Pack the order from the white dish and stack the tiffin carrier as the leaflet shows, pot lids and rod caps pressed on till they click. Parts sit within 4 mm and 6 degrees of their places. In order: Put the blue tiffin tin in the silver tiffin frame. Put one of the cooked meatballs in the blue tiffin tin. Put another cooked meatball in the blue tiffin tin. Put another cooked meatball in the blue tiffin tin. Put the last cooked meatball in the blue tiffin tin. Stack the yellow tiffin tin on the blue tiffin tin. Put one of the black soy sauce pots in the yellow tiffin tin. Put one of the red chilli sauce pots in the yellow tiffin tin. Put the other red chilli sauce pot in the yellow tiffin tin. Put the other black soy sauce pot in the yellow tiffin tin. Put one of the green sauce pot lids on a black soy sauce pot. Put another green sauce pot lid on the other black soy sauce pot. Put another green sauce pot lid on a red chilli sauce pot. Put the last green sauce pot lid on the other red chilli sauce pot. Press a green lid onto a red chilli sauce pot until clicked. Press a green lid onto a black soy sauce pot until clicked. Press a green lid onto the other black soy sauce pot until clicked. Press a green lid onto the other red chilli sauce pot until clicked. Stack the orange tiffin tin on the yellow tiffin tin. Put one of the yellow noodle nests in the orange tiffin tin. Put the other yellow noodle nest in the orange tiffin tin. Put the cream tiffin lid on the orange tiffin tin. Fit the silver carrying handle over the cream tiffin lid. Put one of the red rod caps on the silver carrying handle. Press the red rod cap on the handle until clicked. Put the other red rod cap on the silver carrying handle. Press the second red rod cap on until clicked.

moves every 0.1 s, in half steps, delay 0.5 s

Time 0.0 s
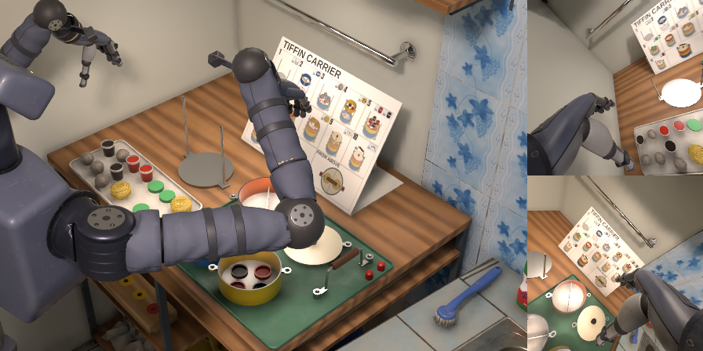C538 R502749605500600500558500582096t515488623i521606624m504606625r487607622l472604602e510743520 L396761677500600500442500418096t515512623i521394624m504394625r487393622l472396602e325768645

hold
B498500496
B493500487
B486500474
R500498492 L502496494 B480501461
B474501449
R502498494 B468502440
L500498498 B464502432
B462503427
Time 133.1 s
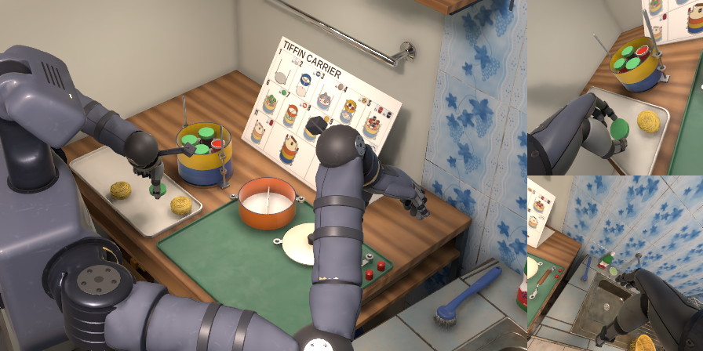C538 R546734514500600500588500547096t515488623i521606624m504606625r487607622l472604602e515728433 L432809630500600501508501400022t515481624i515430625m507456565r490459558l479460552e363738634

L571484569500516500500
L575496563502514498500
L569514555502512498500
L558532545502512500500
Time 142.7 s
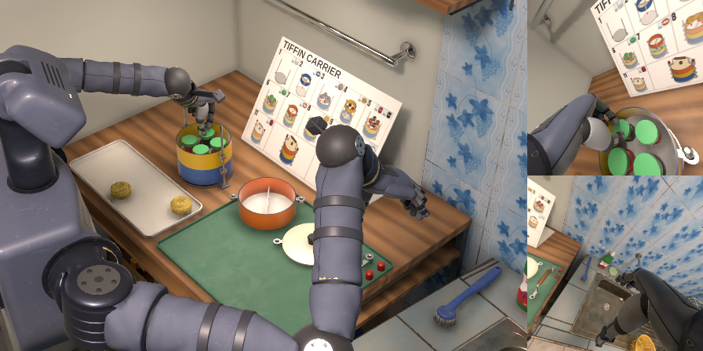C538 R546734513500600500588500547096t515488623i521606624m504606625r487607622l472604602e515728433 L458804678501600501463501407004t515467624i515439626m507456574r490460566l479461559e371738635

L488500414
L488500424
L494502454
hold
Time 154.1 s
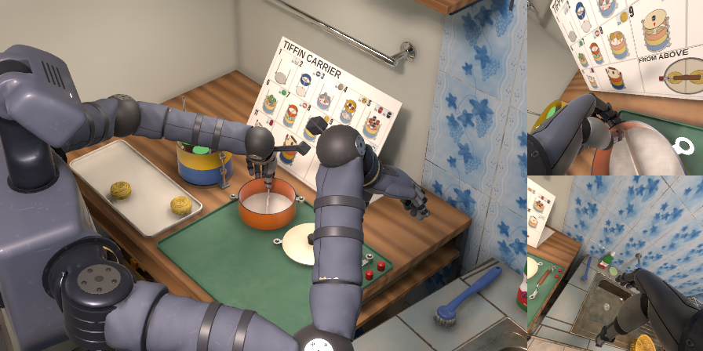C538 R546734514500600500588500547096t515488623i521606624m504606625r487607622l472604602e515728433 L497821645500600501494501400007t515464624i521441625m504442625r487443622l472440609e416756623

L500426502498506500500t502479491i499509496m500506497
L500402502496518502500t504465482i499516492m501510495
L500392502494528504500t506461476i499521489m501512493e479448527
L500388500494532504500e479442527
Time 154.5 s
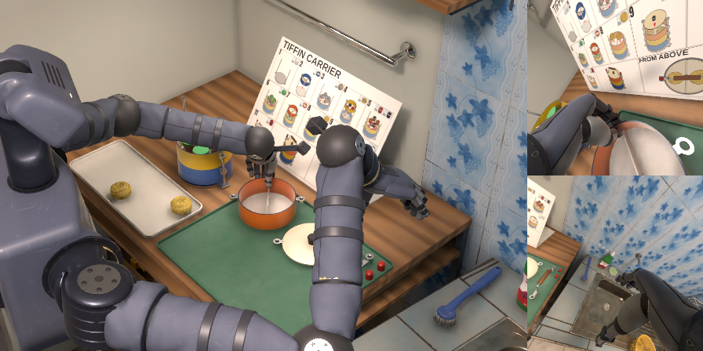C538 R546734514500600500588500547096t515488623i521606624m504606625r487607622l472604602e515728433 L497820645500600501494501400000t515460625i521445626m504446626r487449622l472446609e416756623

L500388502492534504500t505462477m501513493r501505497
L498388504492534504500i499522489
L493390512492534502500
L477400529492534502500
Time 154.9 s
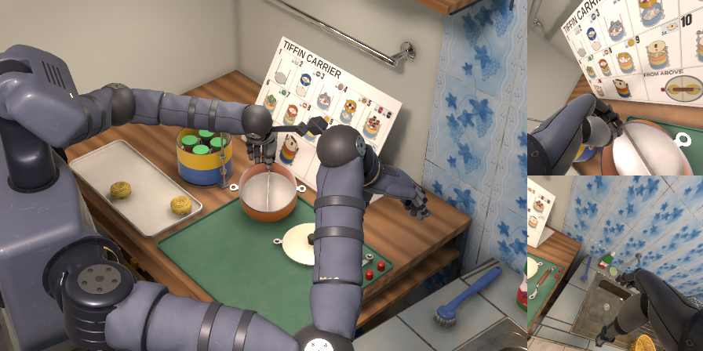C538 R546734514500600500588500547096t515488623i521606624m504606625r487607622l472604602e515728433 L497804645499600499485499401000t516458624i522446625m504447626r487451622l472450609e413751627

L462416550492534504500
L447442569492534504500m496514492r501501500
L438468581492534504500
L434488585494534504500e442488511
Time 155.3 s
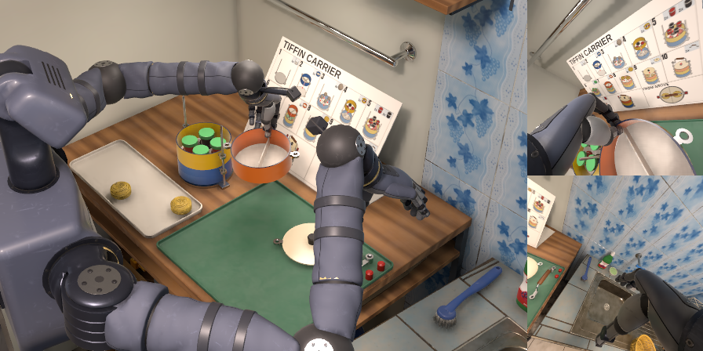C538 R546734514500600500588500547096t515488623i521606624m504606625r487607622l472604602e515728433 L497780646495600495461494408000t516458624i521446625m509447626r488454620l472450609e409740631

L434502585494532504500e448492506
L438512579494530502500e458498504
L447522567494528502500m496515491r500502499e474498503
L462532548496524502500e484504501
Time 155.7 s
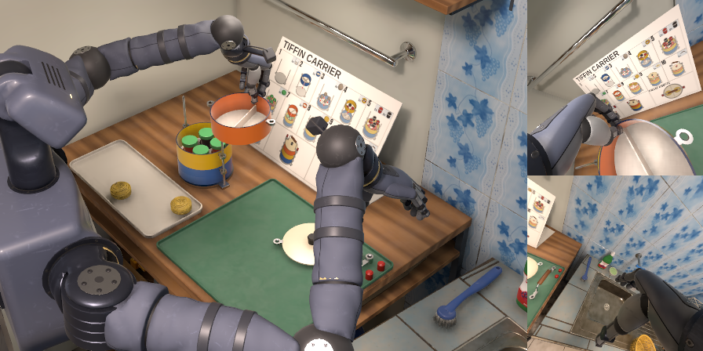C538 R546734513500600500588500547096t515488623i521606624m504606625r487607622l472604602e515728433 L488765657491599491440488421000t516458624i521446625m509447626r488454621l472450609e400733635

L479530527498516502500
L492518510498508502500
hold
L500498498
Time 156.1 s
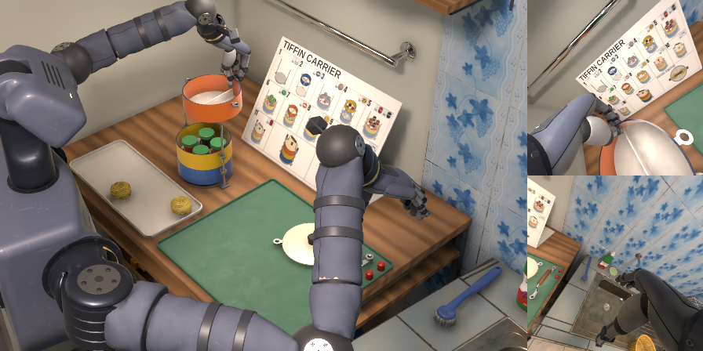C538 R546734514500600500588500547096t515488623i521606624m504606625r487607622l472604602e515728433 L474766675487599490424483438000t516458624i521446625m509447626r488454621l472450609e390731637

hold
hold
L496498498504502500500
L496502496506504498500t505462477m497516491
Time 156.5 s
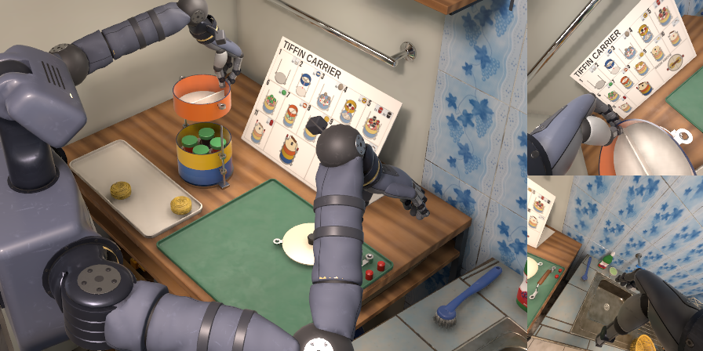C538 R546734514500600500588500547096t515488623i521606624m504606625r487607622l472604602e515728433 L470772680484598489418481446000t516458624i521446625m508447625r488454621l472450609e388732637

L496518496
L498534500500502500500
L498544500m500512493r500501500
L500542500
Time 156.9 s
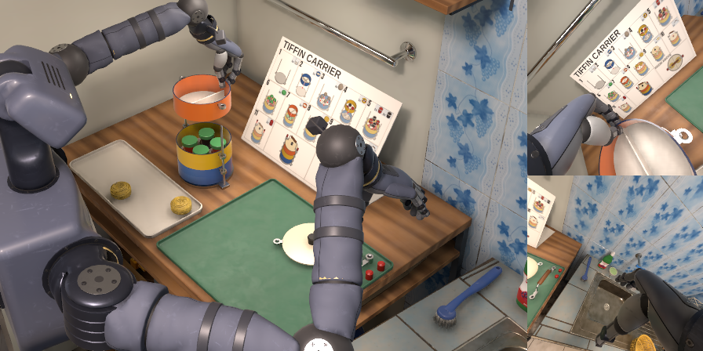C538 R546734514500600500588500547096t515488623i521606624m504606625r487607622l472604602e515728433 L470771680484598490418481446000t516458624i521446625m508447625r488454621l472450609e388732637

L500526498i499523489r500499500
hold
hold
Li499523488r500503499
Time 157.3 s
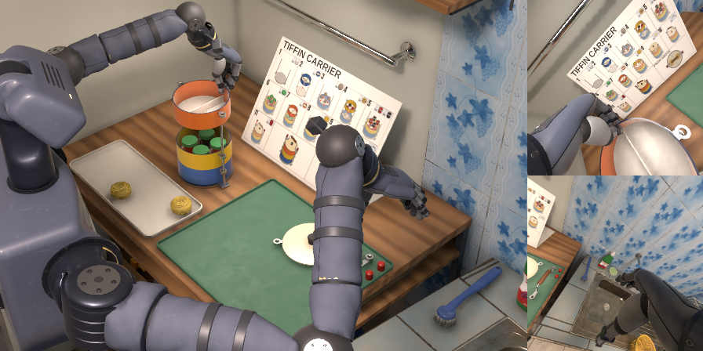C538 R546734514500600500588500547096t515488623i521606624m504606625r487607622l472604602e515728433 L470777680485599493416483448000t516457624i521446625m504448625r488455620l472450609e385734637

L500498500
hold
L500500500498502500500r500499500
L500500500494506500500
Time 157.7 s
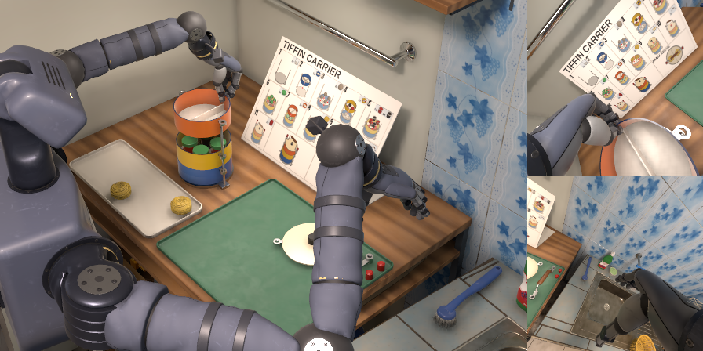C538 R546734514500600500588500547096t515488623i521606624m504606625r487607622l472604602e515728433 L470781680485599492416483448000t516457624i520446625m505448625r488454621l472450609e385736637

L500504500492508500500
L500508500r501503499
L500514500
L500516500
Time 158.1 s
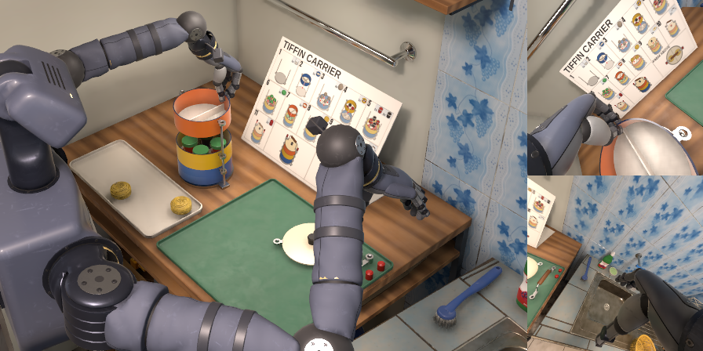C538 R546734514500600500588500547096t515488623i521606624m504606625r487607622l472604602e515728433 L470781680485599492416483448000t516457624i521446625m505448625r488455620l472450609e385736637

L498518500
L498524498
L500530498
L500536500
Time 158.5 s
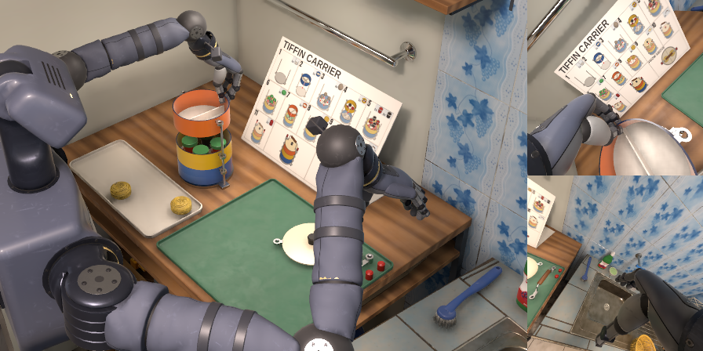C538 R546734514500600500588500547096t515488623i521606624m504606625r487607622l472604602e515728433 L470783680485598489414482452000t516457624i521446625m505448625r488455620l472450609e386736636

L500536500
L500528500
L500518498
Lt504462478r500501499
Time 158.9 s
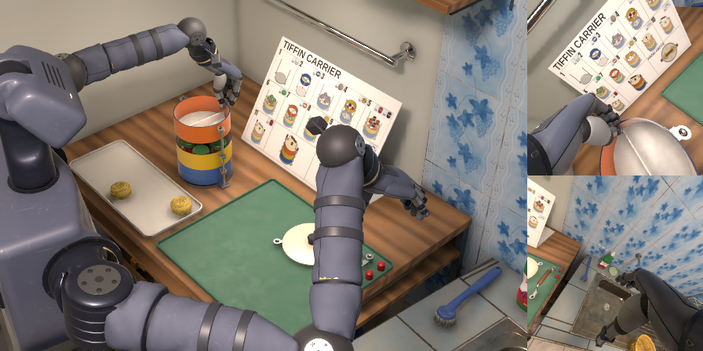C538 R546734514500600500588500547096t515488623i521606624m504606625r487607622l472604602e515728433 L470788680485598489414481452000t516457624i521446625m505448625r488455620l472450609e386738636

hold
L498498500
hold
Lm500512494r501503499
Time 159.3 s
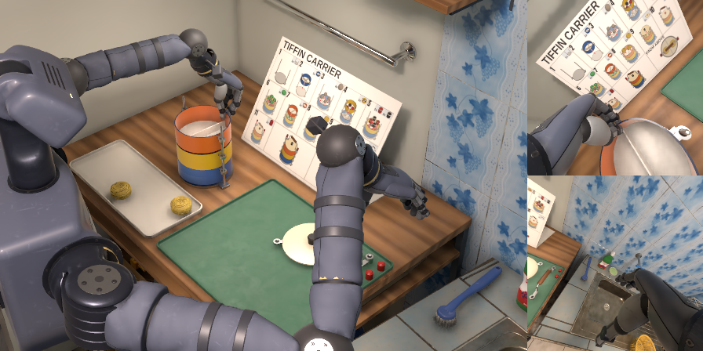C538 R546734514500600500588500547096t515488623i521606624m504606625r487607622l472604602e515728433 L470795680485598489414481452000t516458624i521446625m505448625r488455620l472450609e386741636

L500500500t502470485i498517492m500509496r501502499
Lt500489496i499506498m499503498r500501500
Lt500501500i502499500m499499500r499499500l500499500
Lt501502500i504498501m500497500r499497500l500497500
Lt500502500i501497500m500497500r500495500l500496500
Lt500503500i501496500m500496500r500495500l500495500
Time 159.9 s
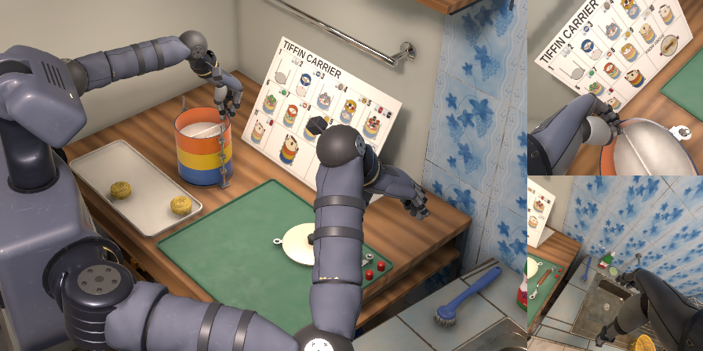C538 R546734514500600500588500547096t515488623i521606624m504606625r487607622l472604602e515728433 L470796680485598489414482452000t517458624i521446625m506448625r488455620l472450609e386741636

Lt499508499i501493499m500494500r500492500l500491500
Lt499507500i500496500m499494500r500491501
Lr500490501l500493500
Lr500493501
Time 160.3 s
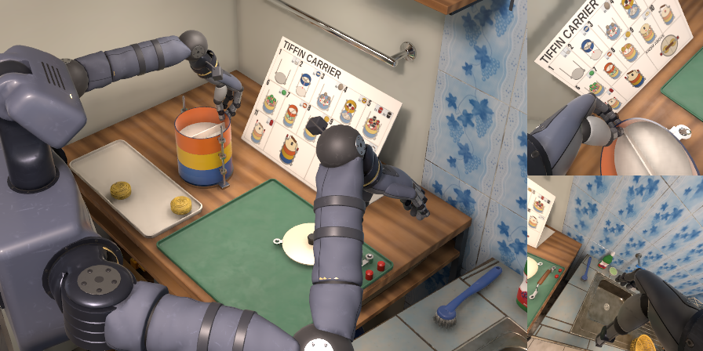C538 R546734514500600500588500547096t515488623i521606624m504606625r487607622l472604602e515728433 L470796680485598489414481452000t517460625i520444626m505446625r488454620l472449609e386741636

L500494500
L498464498500502498500
L496436498
L496448498498502498500
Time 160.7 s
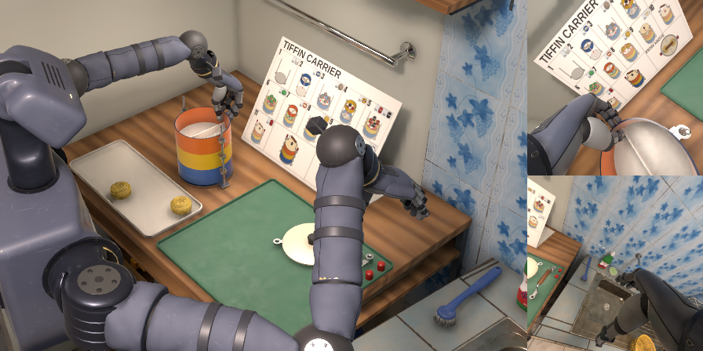C538 R546734514500600500588500547096t515488623i521606624m504606625r487607622l472604602e515728433 L470796680485598489414481452013t516467624i521438625m505440625r488445620l472440609e386741636

hold
L500500500500500500500
hold
hold
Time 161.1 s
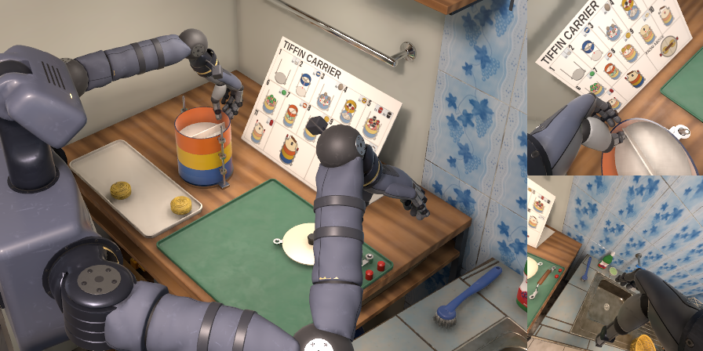C538 R546734514500600500588500547096t515488623i521606624m504606625r487607622l472604602e515728433 L470793680485598489414482452015t515469625i521438626m504438625r488438621l472436609e386740636

hold
Lt499504501i500494502m500503498
Lt499517502i498480503m501514486r501510493l502504498
Lt499532501i496466500m501520467r502522474l506519487
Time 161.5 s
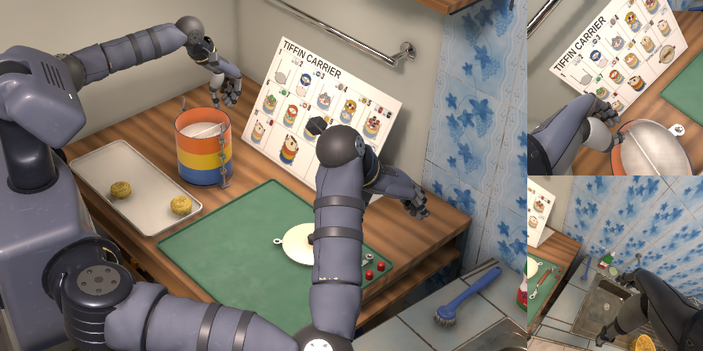C538 R546734513500600500588500547096t515488623i521606624m504606625r487607622l472604602e515728433 L469786679486598489413482453015t515469625i521438626m504438625r488438621l472436609e385738636

Lt500536498i495466496m501511460r502520458l508526469
Lt501526496m501502469r501510460l505518459
Li498491497m501500486l501504470
Lm501501494r500499491l499498486
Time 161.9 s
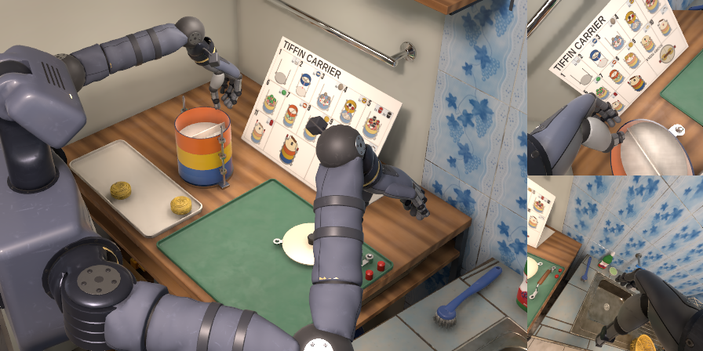C538 R546734513500600500588500547096t515488623i521606624m504606625r487607622l472604602e515728433 L469786679486598489413482453017t515469625i521436626m504439625r488438621l472436609e385738636

Lm500500497r500500497l500500496
Lr500500498l500500498
Lr500500498l500500498
L490496490498502498500t500488501i500508501r500498497l500499497
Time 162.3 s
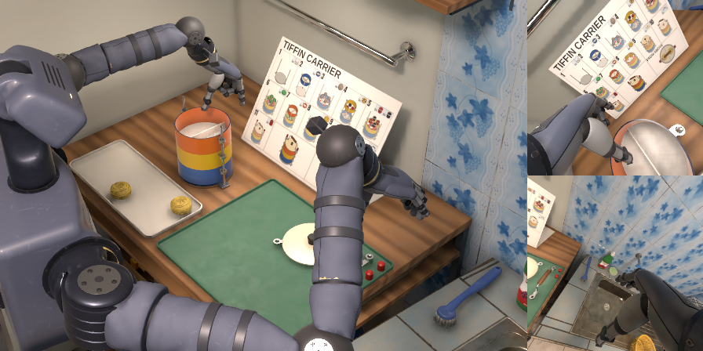C538 R546734514500600500588500547096t515488623i521606624m504606625r487607622l472604602e515728433 L469786679486598489414482453065t515507624i516397625m506456581r490462578l480463577e385738636

L467488472496506496500t500484501i500512501
L446486449494510492500t500486501i500510500r500499499e416480498
L436490427492514490500t500490500i500505498
L440496415489514488500i500506499
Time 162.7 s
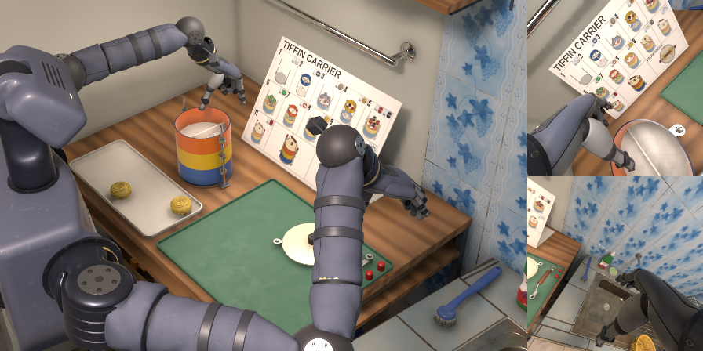C538 R546734514500600500588500547096t515488623i521606624m504606625r487607622l472604602e515728433 L469786679486598489413482453070t515512623i515397625m506456575r490461568l479461562e385738636

L452500406489514488500t500488500i500507501m500500499r500500499
L459502402490514490500t500498500i500503500m500500499r500500501
L463502400488514491500t500493500i500509500r500500499
L463512404487514489500t500504500i500500499m500500501r500500501
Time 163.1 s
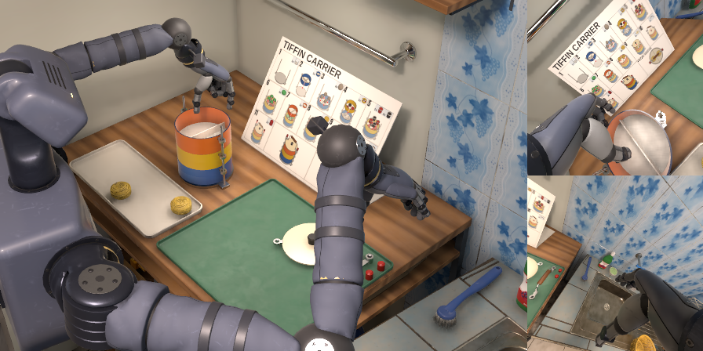C538 R546734514500600500588500547096t515488623i521606624m504606625r487607622l472604602e515728433 L462784672489598487410484458047t515496625i515410626m506456575r490460566l479461560e375736636

L466530408489514488500i500498500
L470554421489514488500
L479576443487516489500
L488592467488514491500
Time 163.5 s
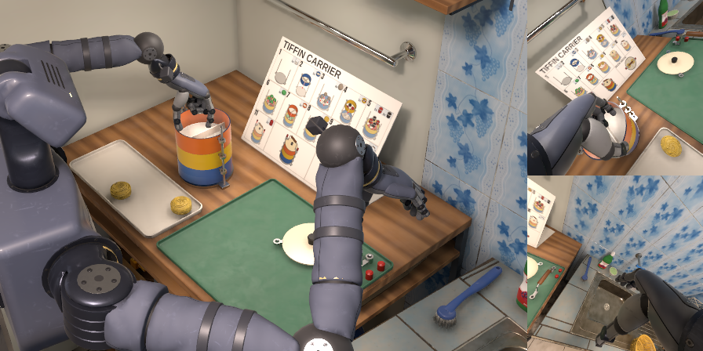C538 R546734514500600500588500547096t515488623i521606624m504606625r487607622l472604602e515728433 L451785652495598481406489469036t515488625i515417626m506456574r490460566l479461560e356730633

L493598486490512490500
L498590496492512490500
L498574500496510492500
L498552500498506494500
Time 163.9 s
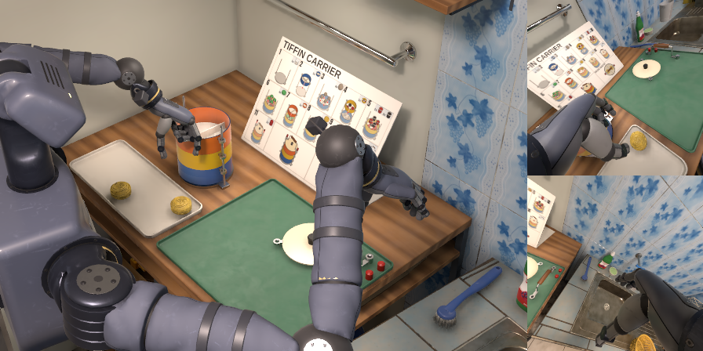C538 R546734513500600500588500547096t515488623i521606624m504606625r487607622l472604602e515728433 L445793633501597474402495480039t515490625i515416626m506456575r490460567l479461560e346723629

L498524498
L500504500500502500500
L500498500
L500500500500500500500
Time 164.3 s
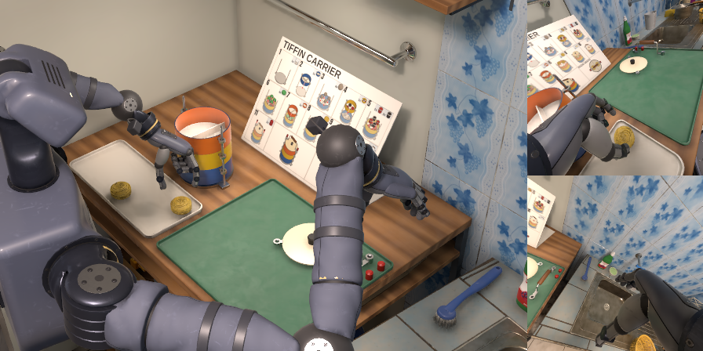C538 R546734514500600500588500547096t515488623i521606624m504606625r487607622l472604602e515728433 L444812630504594467401501489039t515491625i515416626m506456575r490460567l479461560e349728630

L500500500
hold
L500508500
L500528500
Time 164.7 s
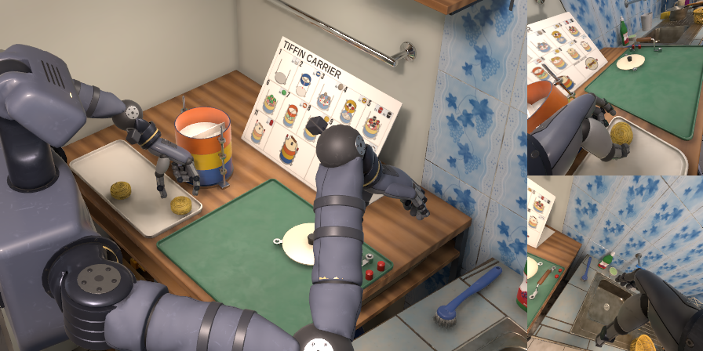C538 R546734514500600500588500547096t515488623i521606624m504606625r487607622l472604602e515728433 L443817630505594466400502491039t515491625i515416626m506456575r490460567l479461560e351732631

L500542500
L500542500
L498530500
L500514498
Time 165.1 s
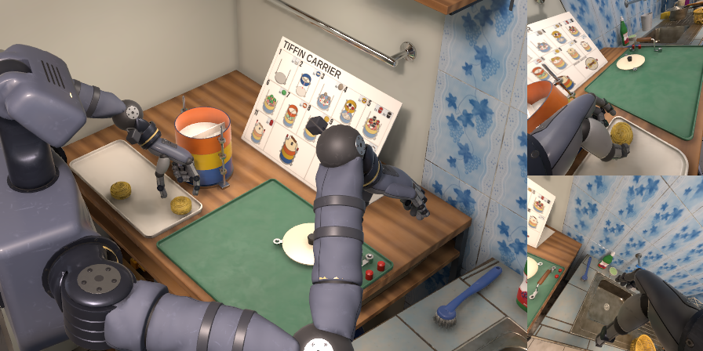C538 R546734514500600500588500547096t515488623i521606624m504606625r487607622l472604602e515728433 L444817630505594466400502491039t515491625i515416626m506456575r490460567l479461560e351732631

hold
hold
hold
Lt500495500i500504500
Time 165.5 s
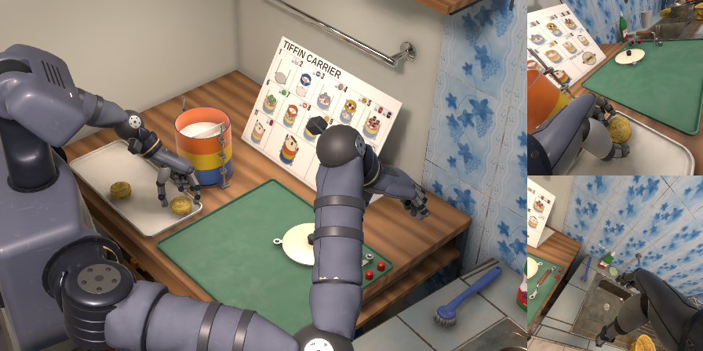C538 R546734514500600500588500547096t515488623i521606624m504606625r487607622l472604602e515728433 L443825630505594466400502491039t515491625i515416626m506456575r490460567l479461560e354736631

hold
Lt500495500i500504500
Lt500496500i500505500
Li500505500
Lt500501500i500501500
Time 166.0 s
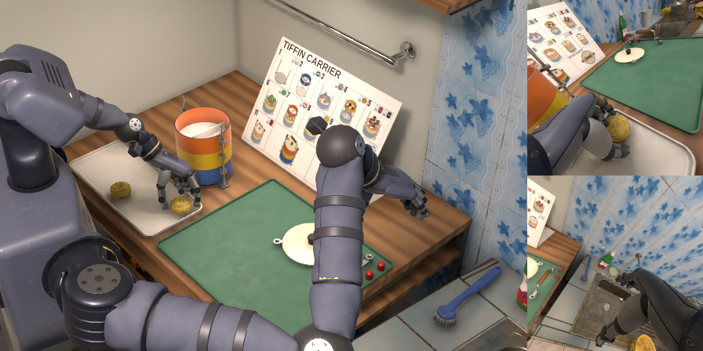C538 R546734514500600500588500547096t515488623i521606624m504606625r487607622l472604602e515728433 L443826630505594466400502491039t515491625i515416626m506456575r490460567l479461560e354737631

Lt500496499i500504499m500500499r500500499
Lt500491499i500508499m500500497r500500497l500500498
Lt501488498i501511498l501500497
Lm500500497r500500497
L500486500t500488498i501512498m500500497r500500497l501499498
L500456500m500500497r500500497l501500498
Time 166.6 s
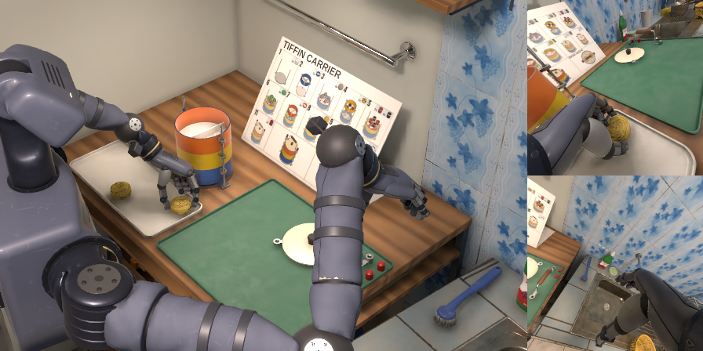C538 R546734514500600500588500547096t515488623i521606624m504606625r487607622l472604602e515728433 L443826630505594466400502491031t515486625i515422626m506456575r490460567l479461560e354737631

L500428500500496500500m500500497r500500497l500500498
L500408498500488500500t501488499m500500497r500500497l500500498
L498398500500482500500
L500394502500480500500m500500497r500499497l500499498
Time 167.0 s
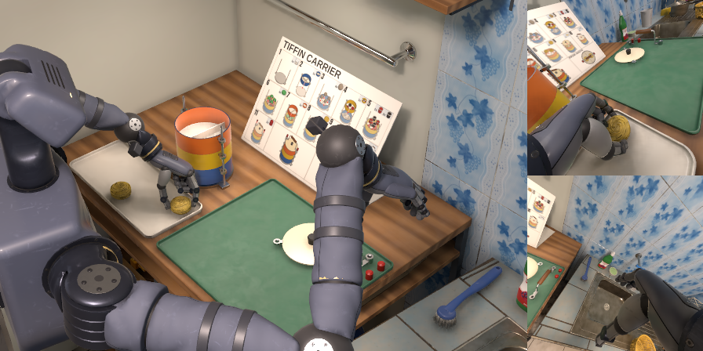C538 R546734514500600500588500547096t515488623i521606624m504606625r487607622l472604602e515728433 L443826630505594466400502491029t515484624i515423625m506456571r490460563l479461557e354737631

L504398510500478500500
L513404525498478500500m500500497l500499498e479480489
L526420547498478500500
L537442568500478500500t500488498m500499498r499499499l500499499
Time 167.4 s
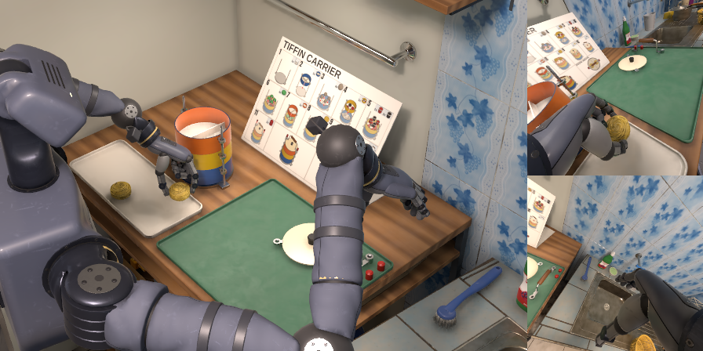C538 R546734514500600500588500547096t515488623i521606624m504606625r487607622l472604602e515728433 L443813630506594466401502487028t515484624i515424625m506456567r490460560l479460554e349729630

L544468582500478500500
L548490588500480500500
L548510586500480500500r500498499
L544530580500478498500
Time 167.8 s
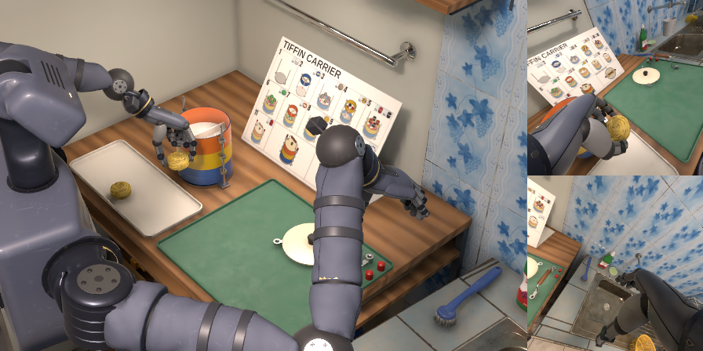C538 R546734513500600500588500547096t515488623i521606624m504606625r487607622l472604602e515728433 L445791633512594468404502472028t515484624i515424625m506456564r490459557l478459552e342720627

L533548563502482498500
L517564531502488500500
L504566510
L498554500
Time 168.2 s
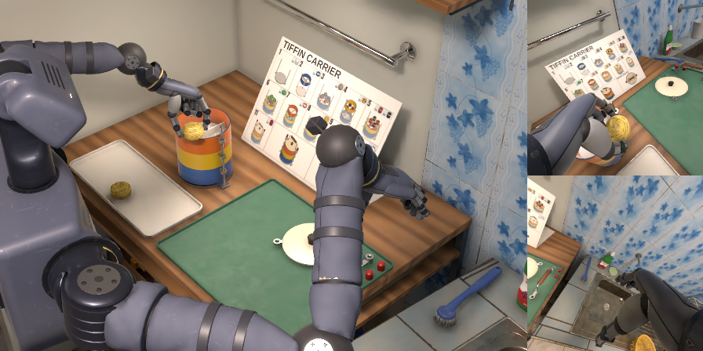C538 R546734514500600500588500547096t515488623i521606624m504606625r487607622l472604602e515728433 L454783649516594470410502457029t515483624i515424625m506455562r490458556l478458551e349726630

L498534498
L500516498
hold
hold
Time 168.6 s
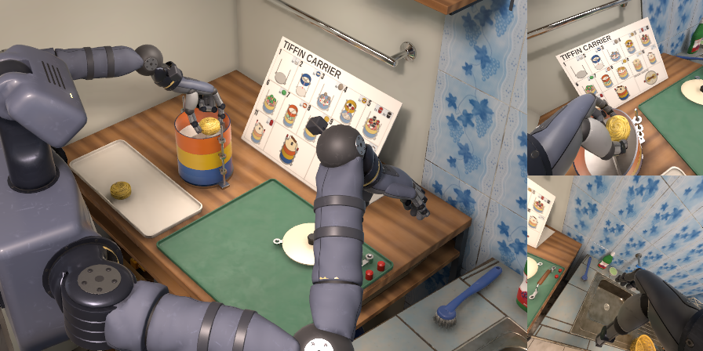C538 R546734514500600500588500547096t515488623i521606624m504606625r487607622l472604602e515728433 L461792662521594472416502446029t515483624i515424625m506455562r490457556l478458551e358734633

Lt500491499i501509499
Lt500496500i500504500
Lt500501500i500499500
Lt500502500i500498500
